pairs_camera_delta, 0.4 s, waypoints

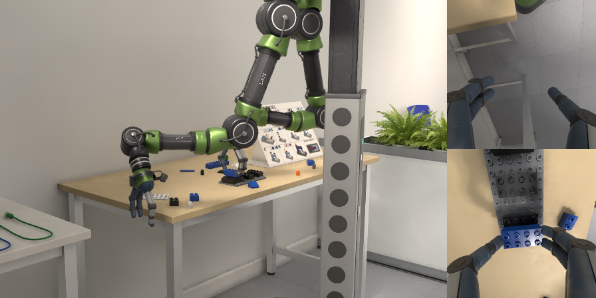R 35 83 2248, 2 99 15, 76 9 -65, 57, tips 0 -36 144, 12 38 146, -12 38 146. L -244 208 1739, 0 98 17, 53 15 -83, 88, tips 0 53 145, 12 -52 146, -12 -52 146. Base. Camera 1310, 0 -98 -17

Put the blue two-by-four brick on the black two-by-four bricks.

R: position x=+0 y=+12 z=+2 rotation rx=-0.5 ry=+0.0 rz=-0.3 grip=-15 thumb thumb_x=+0 thumb_y=+29 thumb_z=-9 index index_x=+0 index_y=-27 index_z=-6 middle middle_x=+0 middle_y=-27 middle_z=-6 | L: position x=+0 y=+0 z=+0 grip=+1 thumb thumb_x=+0 thumb_y=+0 thumb_z=-1 index index_x=+0 index_y=+0 index_z=+0 middle middle_x=+0 middle_y=+0 middle_z=+0 | base forward=+0 left=+0 turn_left=+0.0
